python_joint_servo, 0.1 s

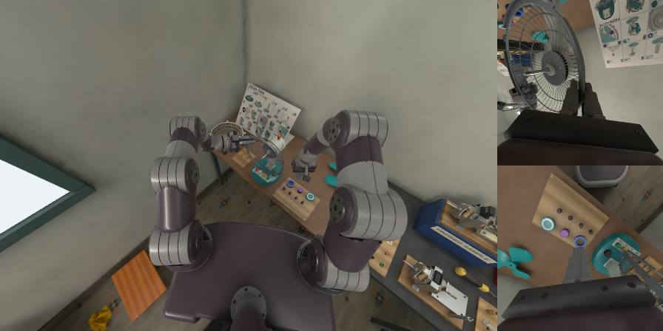R joints -1 27 36 91 0 25 -8, 444 -184 192, 1 0 -100, -14 99 0, 0. L joints 9 58 24 73 -82 -73 7, 589 63 257, 39 -89 -21, 89 32 32, 13. Torso joints 798. Base. Camera 14 9 901, 54 7 -84, 12 -99 0
right.servo_j([-0.010, 0.467, 0.633, 1.587, 0.007, 0.440, -0.140])
right.gripper.move(0.000)
left.servo_j([0.165, 1.009, 0.417, 1.272, -1.435, -1.274, 0.117])
left.gripper.move(0.013)
torso.move(0.798)
base.move(0.000, 0.000, 0.000)

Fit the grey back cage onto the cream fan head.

left.servo_j([0.161, 1.020, 0.411, 1.260, -1.432, -1.277, 0.128])
left.gripper.move(0.000)
